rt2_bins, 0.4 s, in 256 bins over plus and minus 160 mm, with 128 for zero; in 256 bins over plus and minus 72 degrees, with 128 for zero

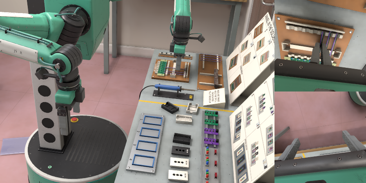R 208 -661 928, 0 0 -100, 0 100 0, 110. L 507 -14 815, 0 0 -100, 0 -100 0, 5. Base. Camera 543 -1580 1621, -12 85 -52, 99 16 3

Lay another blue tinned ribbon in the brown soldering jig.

0 128 128 128 128 128 128 0 128 128 122 128 128 128 240 128 128 128
